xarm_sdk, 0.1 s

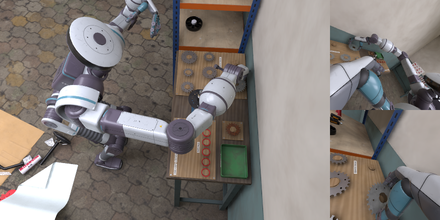R 829 195 863, 0 0 -100, 59 81 0, 87, tips 21 6 154, 33 111 155, 8 116 154. L 296 269 1151, -40 -86 -31, -92 35 20, 119, tips 21 14 152, 30 -130 154, 6 -130 154. Base. Camera 604 -827 2341, -9 47 -88, 99 14 -2
right.set_servo_cartesian([829.4, 194.8, 862.9, 179.8, 0.0, 143.7])
right.set_gripper_position(619)
right.move_thumb(21.4, 6.0, 153.5)
right.move_index(33.4, 110.8, 154.9)
right.move_middle(8.4, 115.5, 154.4)
left.set_servo_cartesian([296.3, 269.4, 1150.6, 148.2, -68.2, -81.1])
left.set_gripper_position(850)
left.move_thumb(21.4, 13.6, 151.9)
left.move_index(29.9, -129.7, 153.6)
left.move_middle(5.8, -130.2, 154.5)
base.move(0.0, 0.0, 0.0)

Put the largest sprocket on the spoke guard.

right.set_servo_cartesian([817.4, 185.4, 890.9, 179.7, 0.0, 143.6])
right.set_gripper_position(513)
right.move_thumb(22.4, 34.0, 151.5)
right.move_index(32.4, 99.8, 154.9)
right.move_middle(8.4, 100.5, 153.4)
left.set_servo_cartesian([295.9, 269.1, 1150.7, 148.2, -68.2, -81.2])
left.move_thumb(21.3, 13.5, 151.9)
left.move_index(30.0, -129.6, 153.6)
left.move_middle(5.8, -130.1, 154.5)
base.move(-0.1, -0.1, 0.0)
